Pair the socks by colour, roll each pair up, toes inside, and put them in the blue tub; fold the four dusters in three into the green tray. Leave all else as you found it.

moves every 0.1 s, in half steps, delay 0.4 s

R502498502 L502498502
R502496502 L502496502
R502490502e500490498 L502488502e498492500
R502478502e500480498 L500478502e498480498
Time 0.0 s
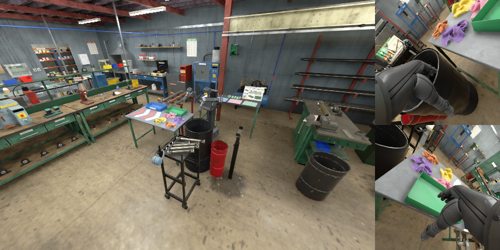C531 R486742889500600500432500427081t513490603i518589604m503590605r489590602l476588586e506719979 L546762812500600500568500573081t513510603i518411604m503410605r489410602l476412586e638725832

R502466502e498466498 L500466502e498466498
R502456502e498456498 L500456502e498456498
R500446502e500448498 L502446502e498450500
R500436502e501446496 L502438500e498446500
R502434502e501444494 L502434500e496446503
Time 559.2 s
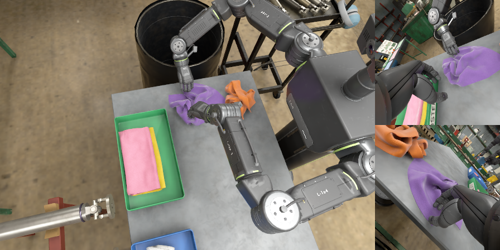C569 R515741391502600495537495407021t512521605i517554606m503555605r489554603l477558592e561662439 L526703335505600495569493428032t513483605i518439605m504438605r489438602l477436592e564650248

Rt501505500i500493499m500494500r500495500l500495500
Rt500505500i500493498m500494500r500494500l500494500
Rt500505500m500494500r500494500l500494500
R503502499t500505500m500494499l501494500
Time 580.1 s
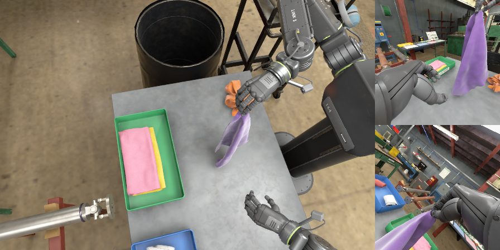C569 R548643313456583465436444447000t512533604i517543606m504539605r489538602l476540591e588623417 L567685261502575566597514481038t513486605i518436605m504435605r489435602l477433592e658659199

R447476461492506509500e479496451 L472508484518488495500
R448476462494504510500e480498454 L472508484518488495500
R455478466494504510500e480502456 L475506487517490496500
R462480471495504508500e483502463 L478504490515492495500
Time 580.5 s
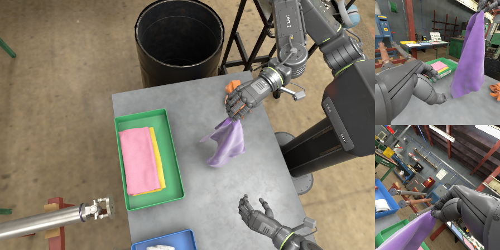C569 R539640306452580463437440451000t512533604i517543606m504539605r489538602l476540591e585622411 L562686258501568574599512488038t513486605i518436605m504435605r489435602l477433592e656661199

R476488482 L487502494509494497500
R488494492496502502500 L494500498
hold
hold
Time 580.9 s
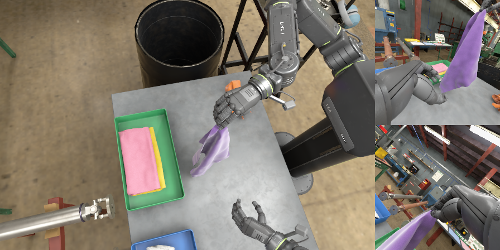C569 R530636299447576462439435455000t512533604i517543606m504539605r489538602l476540591e581622403 L557687255498559580599510495038t513486605i518436605m504435605r489435602l477433592e653663200

hold
R502498504
hold
hold
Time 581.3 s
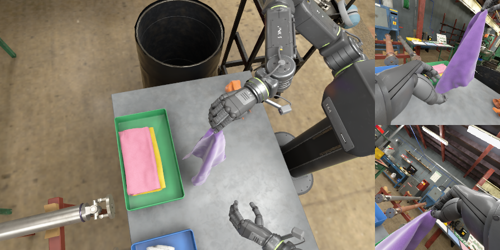C569 R527635297446575461439433457000t512533604i517543606m504539605r489538602l476540591e580622399 L555687255497557582600508498038t513486605i518436605m504435605r489435602l477433592e652664200

R502496504
hold
R502498504
hold
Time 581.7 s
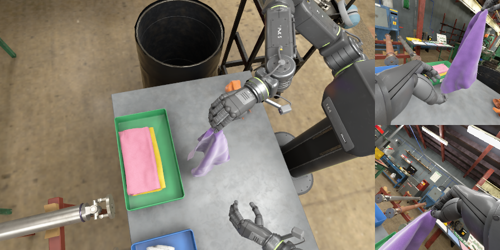C569 R527635297446574461439433457000t512533604i517543606m504539605r489538602l476540591e580622399 L555687255497557582600508498038t513486605i518436605m504435605r489435602l477433592e652664200

hold
hold
hold
hold
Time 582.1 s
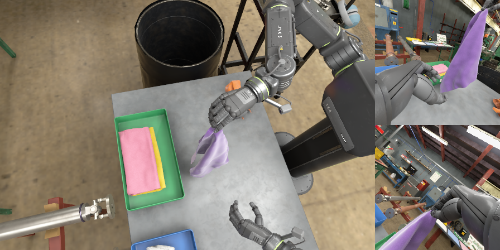C569 R527634297446574461439433457000t512533604i517543606m504539605r489538602l476540591e580622400 L555687255497557582600508498038t513486605i518436605m504435605r489435602l477433592e652664200

hold
hold
hold
hold
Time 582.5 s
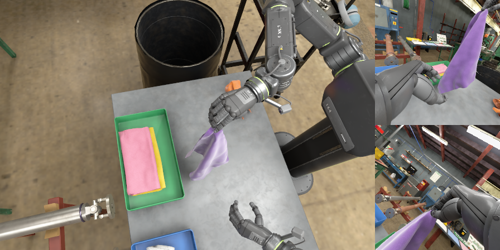C569 R527635298446574461439433457000t512533604i517543606m504539605r489538602l476540591e580622400 L555687255497557582600508498038t513486605i518436605m504435605r489435602l477433592e652664200

hold
hold
hold
hold
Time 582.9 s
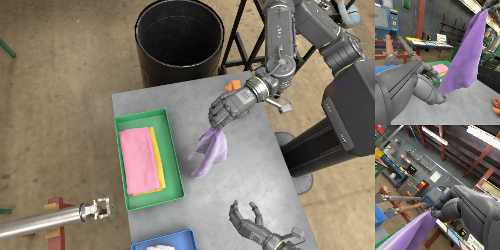C569 R527635298446574461439433457000t512533604i517543606m504539605r489538602l476540591e580622400 L555687255497557582600508498038t513486605i518436605m504435605r489435602l477433592e652664200

hold
hold
hold
hold
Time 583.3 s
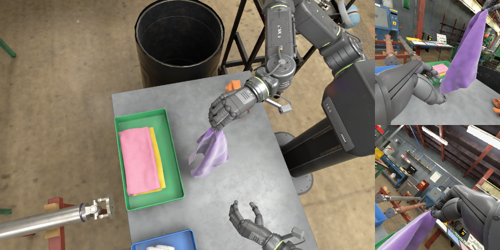C569 R527635298446574461439433457000t512533604i517543606m504539605r489538602l476540591e580622400 L555687255497557582600508498038t513486605i518436605m504435605r489435602l477433592e652664200

hold
hold
hold
hold
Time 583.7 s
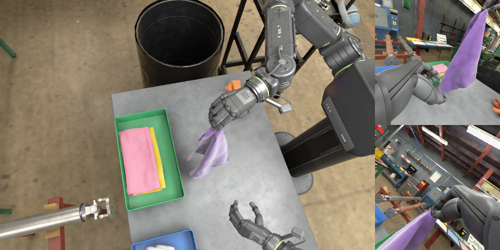C569 R527635298446574461439433457000t512533604i517543606m504539605r489538602l476540591e580622400 L555687255497557582600508498038t513486605i518436605m504435605r489435602l477433592e652664200

hold
hold
hold
hold
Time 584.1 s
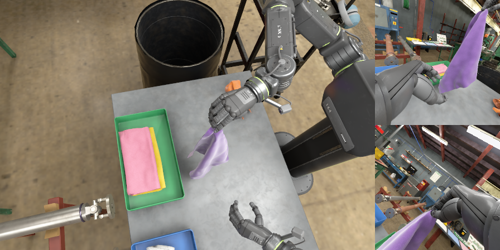C569 R527635298446574461439433457000t512533604i517543606m504539605r489538602l476540591e580622400 L555687255497557582600508498038t513486605i518436605m504435605r489435602l477433592e652664200

hold
hold
hold
hold
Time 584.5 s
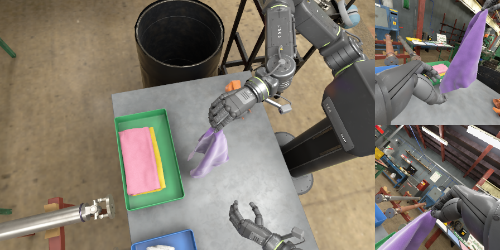C569 R527635298446574461439433457000t512533604i517543606m504539605r489538602l476540591e580622400 L555687255497557582600508498038t513486605i518436605m504435605r489435602l477433592e652664200

hold
hold
hold
hold
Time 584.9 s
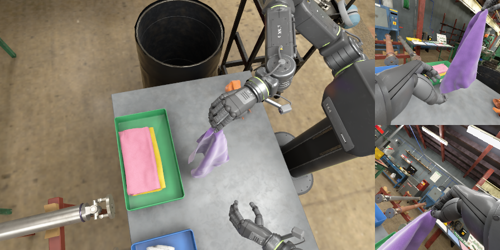C569 R527635298446574461439433457000t512533604i517543606m504539605r489538602l476540591e580622400 L555687255497557582600508498038t513486605i518436605m504435605r489435602l477433592e652664200

hold
hold
hold
hold
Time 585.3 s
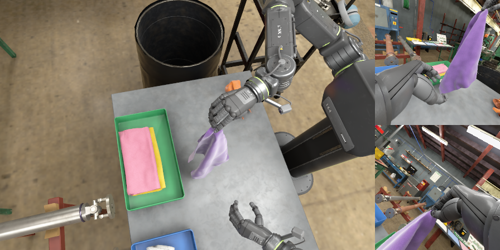C569 R527635298446574461439433457000t512533604i517543606m504539605r489538602l476540591e580622400 L555687255497557582600508498038t513486605i518436605m504435605r489435602l477433592e652664200

hold
hold
hold
hold
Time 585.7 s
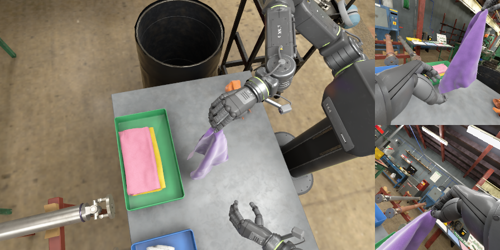C569 R527635298446574461439433457000t512533604i517543606m504539605r489538602l476540591e580622400 L555687255497557582600508498038t513486605i518436605m504435605r489435602l477433592e652664200

hold
hold
hold
hold
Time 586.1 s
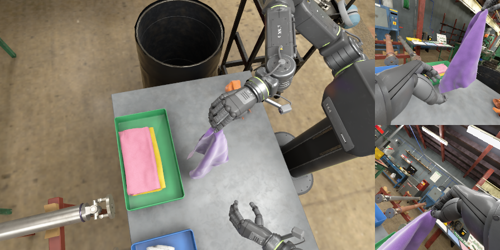C569 R527635298446574461439433457000t512533604i517543606m504539605r489538602l476540591e580622400 L555687255497557582600508498038t513486605i518436605m504435605r489435602l477433592e652664200

hold
hold
hold
R502498504500498500500
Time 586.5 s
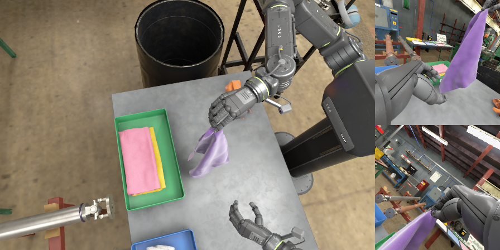C569 R527635298446574461439433457000t512533604i517543606m504539605r489538602l476540591e580622400 L555687255497557582600508498038t513486605i518436605m504435605r489435602l477433592e652664200

R504494505500494500500 L503500502
R506492506500488500500 L505502503500498500500
R506488509500482500500 L505504503
R506488509500478500500 L505506503
R508486510499476502500 L505506503500498500500
R508486510499474502500 L505508503503498499500
R508486510500472500500 L506508502
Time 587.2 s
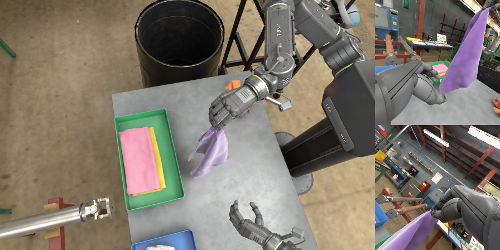C569 R528634298448575458442433453000t512533604i517543606m504539605r489538602l476540591e580622402 L556688255497557582600508498038t513486605i518436605m504435605r489435602l477433592e653664200

R508486510500472500500e515488517 L508510503503498499500
R510484511500470500500 L508510503
R510484511500468500500 L507510504500498500500
R510482511498468499500 L507510504501498498500
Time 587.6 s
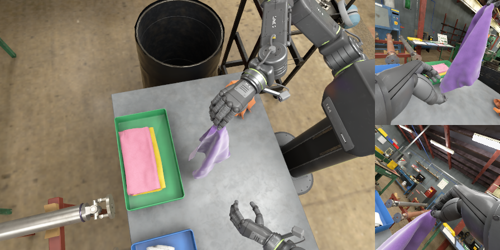C569 R529632299454574452449433446000t512533604i517543606m504539605r489538602l476540591e581623405 L556689255496556583600508499038t513486605i518436605m504435605r489435602l477433592e653664200

R508482510497468501500 L507512504501496498500
R510482511497468501500 L506512502
R510484511500466500500 L506512502
R511486512500464500500 L506512502503498499500
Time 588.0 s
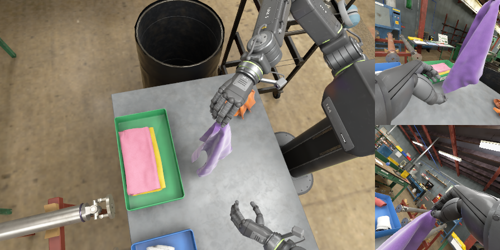C569 R531629300465575444461434436000t512533604i517543606m504539605r489538602l476540591e585620408 L557691255495556583600508501038t513486605i518436605m504435605r489435602l477433592e655665200

R512486510500462500500 L508514503503496499500
R514486511499462502500 L508514503503496499500
R513486509499464502500 L508514505503496499500
R512486510497464501500 L507514504503496499500
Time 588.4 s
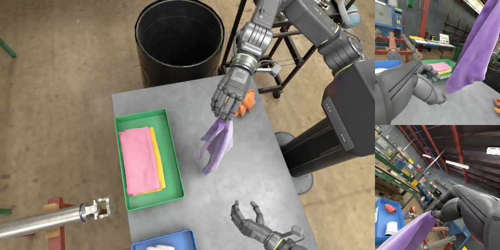C569 R532627301475575439472434431000t512533604i517543606m504539605r489538602l476540591e582627409 L558693255494555583600507502038t513486605i518436605m504435605r489435602l477433592e655665200

R512486510498466499500e482524472 L506514506
R512486510498466499500e483518468 L506514506503496499500
R511488509500468500500e486510467 L505514508
R512488508500468500500 L506514509503496499500
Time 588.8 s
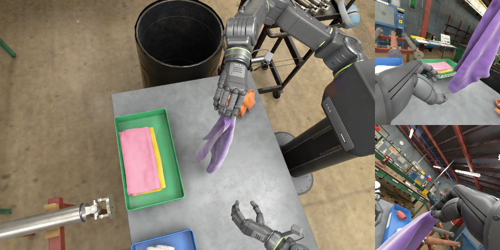C569 R534624302488575434488433426000t512533604i517543606m504539605r489538602l476540591e576637407 L559696256493554584600507504038t513486605i518436605m504435605r489435602l477433592e656666200

R512488508500470500500 L505514508
R512490508500470500500e484514454 L505514508503498499500
R509490508500472500500 L506512506503498499500
R509492508500474500500 L505512508
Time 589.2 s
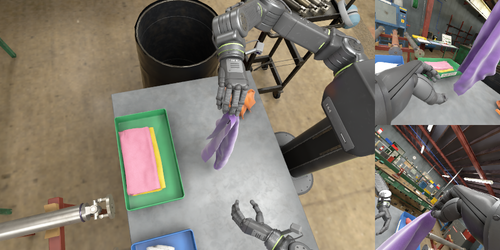C569 R536622304502574433502433426000t512533604i517543606m504539605r489538602l476540591e573641402 L559699256491552585600506507038t513486605i518436605m504435605r489435602l477433592e657667200

R510492506500476500500 L505510508501496498500
R510492506500478500500 L505510508
R510492506500482500500 L504508505502498501500
R507496504500488500500 L504506505
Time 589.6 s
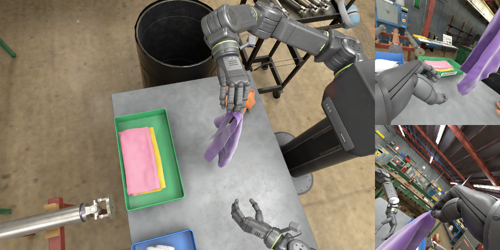C569 R538621305513574434515433427000t512533604i517543606m504539605r489538602l476540591e571642395 L560701257490551585599506508038t513486605i518436605m504435605r489435602l477433592e657668200

R505498503
hold
hold
hold
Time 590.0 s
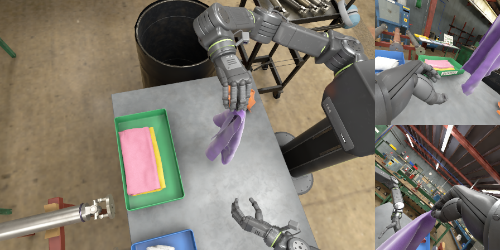C569 R539620306521574437524433430000t512533604i517543606m504539605r489538602l476540591e570642390 L560703258489550586599505510038t513486605i518436605m504435605r489435602l477433592e658669200

hold
hold
hold
hold
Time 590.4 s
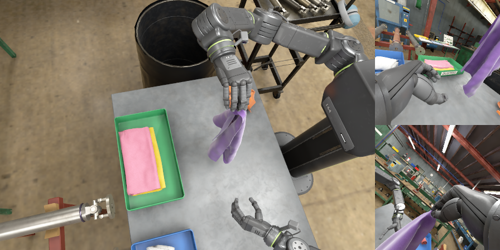C569 R539620306523574437525433430000t512533604i517543606m504539605r489538602l476540591e570642389 L560703258489550586599506510038t513486605i518436605m504435605r489435602l477433592e658669200

hold
hold
hold
hold
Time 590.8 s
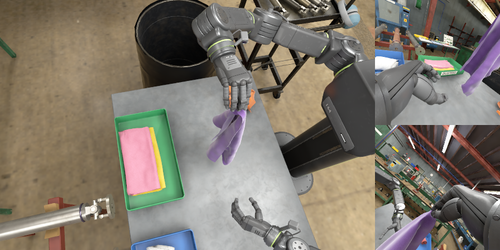C569 R539620306522574437525433430000t512533604i517543606m504539605r489538602l476540591e570642389 L560703258489550586599506510038t513486605i518436605m504435605r489435602l477433592e658669200

hold
hold
hold
hold
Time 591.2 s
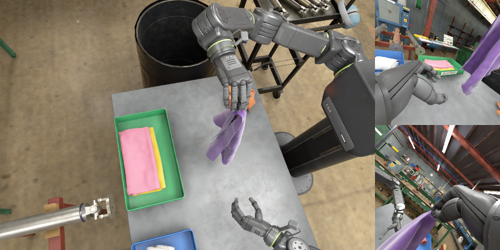C569 R539620306522574437525433430000t512533604i517543606m504539605r489538602l476540591e570642389 L560703258489550586599506510038t513486605i518436605m504435605r489435602l477433592e658669200

hold
hold
hold
hold
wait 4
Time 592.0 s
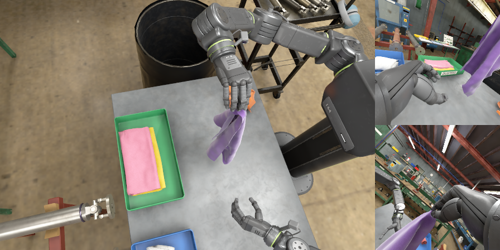C569 R539620306522574437525433430000t512533604i517543606m504539605r489538602l476540591e570642389 L560703258489550586599506510038t513486605i518436605m504435605r489435602l477433592e658669200

L492498512507494500500t500498500i500502500m500502500r500502500l500501500
L485496524515488503500t500495500m500501500l500502500
L476496537523482505500t500490498i500504499m500502499
L470496543527478506500t500500499i500501500m500501500
L466496549530476505500t500503500
L464494553532474506500
L464494556533474507500i500499500
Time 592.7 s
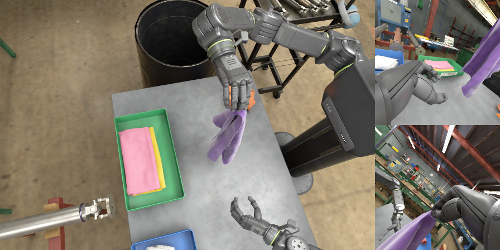C569 R539620306522574437525433430000t512533604i517543606m504539605r489538602l476540591e570642389 L559703260486547587599505513035t513484605i518437605m504436605r489436602l477434592e657670200

L464494556535474508500
L465494554533474507500e464564534
L468494550532474506500e463558536
L471494545529478507500e463552536
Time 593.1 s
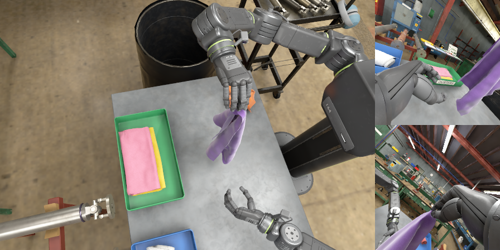C569 R539620306522574437525433430000t512533604i517543606m504539605r489538602l476540591e570642389 L552702268473531591596505527033t513483604i518438605m504437605r489437602l477435592e653676202

L475496539525482506500e468548534
R503498502 L485498526517488504500e479534525
hold
hold
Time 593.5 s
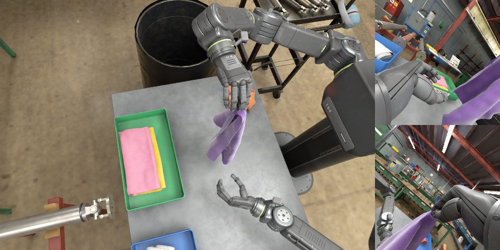C569 R539620306522574437525433430000t512533604i517543606m504539605r489538602l476540591e570642389 L545700278457509590590502543034t513484604i518437605m504437605r489437602l477435592e645689209

L502498501
hold
hold
hold
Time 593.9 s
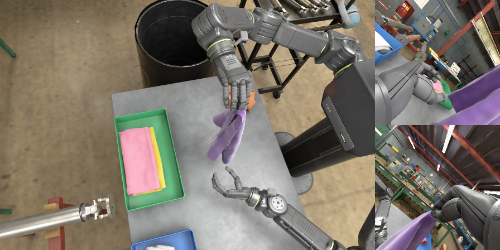C569 R539620306523574437525433430000t512533604i517543606m504539605r489538602l476540591e570642389 L542700282451500587587499549034t513484604i518437605m504437605r489437602l477435592e643693212

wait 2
L494498517499500502500
L487498532
L479498544
L478498545
L478498545
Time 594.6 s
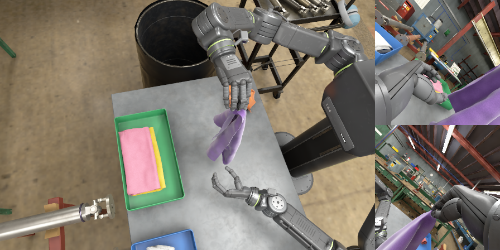C569 R539619306522574437525433430000t512533604i517543606m504539605r489538602l476540591e570642389 L542700282451500587587499549034t513484604i518437605m504437605r489437602l477435592e643693212

L480498542
L488498530
hold
hold
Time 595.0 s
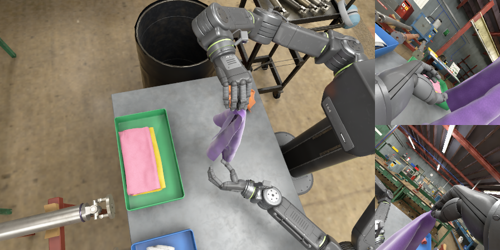C569 R539620306522574437525433430000t512533604i517543606m504539605r489538602l476540591e570642389 L538700288451500587587500549034t513484604i518437605m504437605r489437602l477435592e638694215

hold
L502498501499500502500
hold
hold
